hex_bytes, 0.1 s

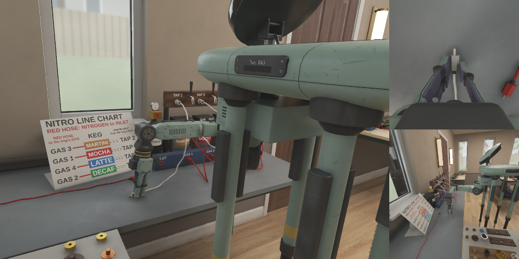R -204 509 921, -10 99 -10, -66 0 75, 19. Base. Camera 1271, 1 25 97, 100 -5 0

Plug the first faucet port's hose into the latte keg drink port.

7EF7F673E7ED803829FF6800800800
